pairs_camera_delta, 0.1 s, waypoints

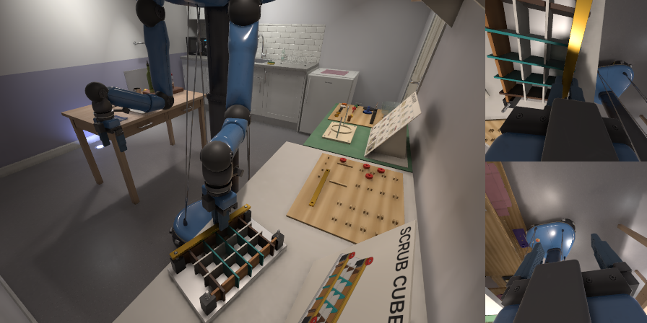R -543 -67 947, -1 85 52, -90 -24 37, 94. L -64 178 651, -1 85 52, -68 -38 62, 17. Base. Camera 1400, 1 -85 -53

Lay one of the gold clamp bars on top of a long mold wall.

R: position x=+0 y=+0 z=+0 | L: position x=+0 y=+6 z=+4 grip=-17 | base forward=+0 left=+0 turn_left=+0.0
